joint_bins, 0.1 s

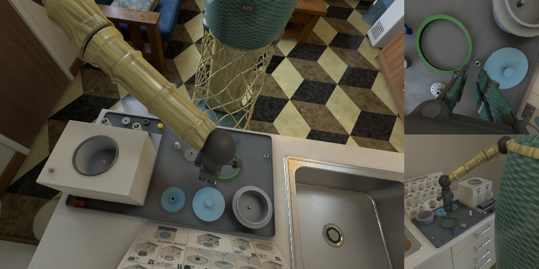R joints 99 22 61 98 96 64 -15, 727 10 67, -1 -1 -100, 100 -6 -1, 22. Torso joints 812. Base. Camera 919 -3 708, -46 -6 -88, -24 97 6

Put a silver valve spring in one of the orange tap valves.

128 127 128 127 128 128 128 50 128 128 128 128
